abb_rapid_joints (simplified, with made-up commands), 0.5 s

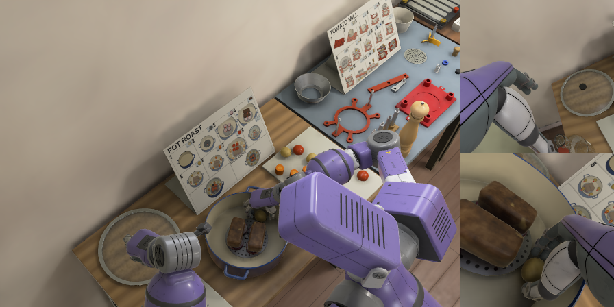R joints 85 58 -75 124 37 -60 50, 476 -145 768, 0 0 -100, 93 37 0, 45, tips 15 17 124, 24 76 126, 6 77 126, -10 40 64. L joints 126 53 -40 103 74 -115 38, 499 274 1167, 0 0 -100, -100 0 0, 96, tips 15 12 123, 23 -106 124, 6 -106 125, -10 -40 67. Torso joints 339. Base. Camera 86 533 2196, 35 -47 -81, -81 -59 -1
T_ROB_R: MoveAbsJ [84.9,58.3,-74.5,123.9,37.2,-60.3,50.3], v10, fine, tool0;
T_ROB_R: g_MoveTo 44.9;
T_ROB_R: Set_thumb [15.3,16.6,124.5];
T_ROB_R: Set_index [23.7,76.1,125.6];
T_ROB_R: Set_middle [6.1,76.8,125.8];
T_ROB_R: Set_ring [-9.8,40.0,63.8];
T_ROB_L: MoveAbsJ [125.5,52.9,-39.6,103.4,74.3,-115.0,38.1], v10, fine, tool0;
T_ROB_L: g_MoveTo 96.0;
T_ROB_L: Set_thumb [15.1,12.3,123.0];
T_ROB_L: Set_index [23.2,-105.6,124.3];
T_ROB_L: Set_middle [5.9,-106.2,125.3];
T_ROB_L: Set_ring [-9.9,-39.8,66.5];
Set_torso [338.6];
Set_base [0.0,0.0,0.0];

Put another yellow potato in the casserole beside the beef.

T_ROB_R: MoveAbsJ [91.3,62.9,-68.7,127.9,48.1,-66.8,48.8], v150, fine, tool0;
T_ROB_R: g_MoveTo 45.2;
T_ROB_R: Set_thumb [15.4,16.7,124.5];
T_ROB_R: Set_index [23.6,76.2,125.6];
T_ROB_R: Set_ring [-9.9,40.0,65.6];
T_ROB_L: Set_thumb [15.1,12.0,123.1];
T_ROB_L: Set_index [22.6,-105.7,124.2];
T_ROB_L: Set_middle [5.5,-106.2,125.3];
T_ROB_L: Set_ring [-9.9,-39.8,66.4];
Set_base [0.0,-0.3,0.0];
